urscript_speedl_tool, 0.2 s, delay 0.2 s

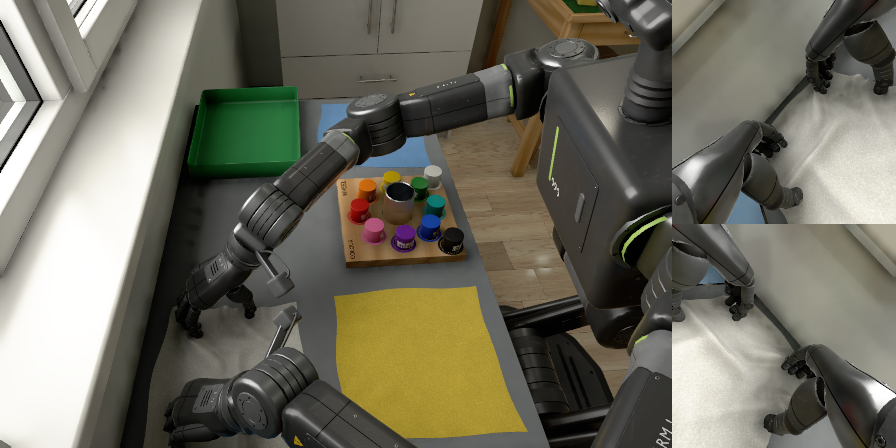R -182 672 398, -1 100 -1, -93 -1 -37, 70, tips 15 4 124, 21 88 125, 4 89 125, -13 89 122, -27 89 109. L -161 672 238, -1 100 0, 98 1 -21, 63, tips 15 -8 124, 21 -85 126, 4 -86 125, -12 -82 122, -28 -85 109. Base. Camera 687, 0 74 67, 100 0 0

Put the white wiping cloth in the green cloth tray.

speedl(in_tool([0.000, -0.002, -0.005, 0.00, 0.00, 0.00]), a=5) # right
rq_move(77) # right
set_thumb([0.000, 0.005, 0.000]) # right
set_index([0.000, 0.000, 0.000]) # right
set_middle([0.000, 0.000, 0.000]) # right
set_ring([0.000, 0.000, 0.000]) # right
set_little([0.000, 0.000, 0.000]) # right
speedl(in_tool([0.000, 0.000, 0.000, 0.00, 0.00, 0.00]), a=5) # left
rq_move(161) # left
set_thumb([0.001, 0.007, 0.005]) # left
set_index([0.000, 0.000, 0.000]) # left
set_middle([0.000, 0.013, 0.004]) # left
set_ring([0.000, 0.021, 0.000]) # left
set_little([-0.002, 0.024, 0.000]) # left
set_base([0.000, 0.000, 0.00])
